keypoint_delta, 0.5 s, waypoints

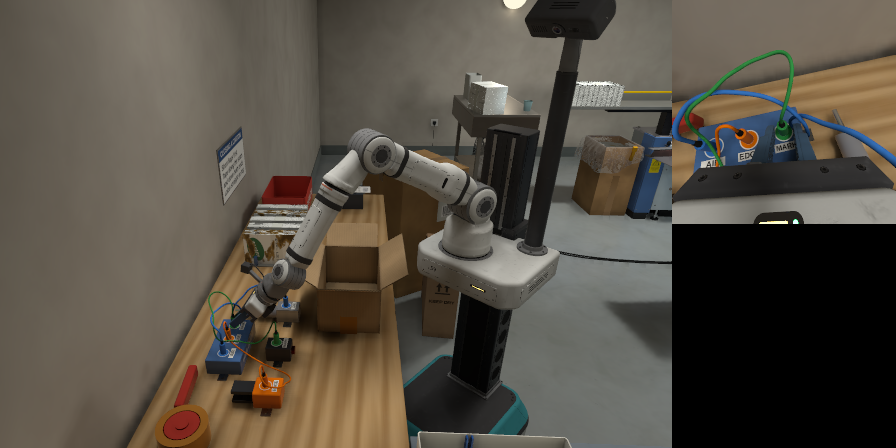R -278 773 1019, -68 72 13, 20 1 98, 25. Base. Camera 841, 0 43 90, 100 1 0

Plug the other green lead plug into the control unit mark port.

R549341491 B500500500
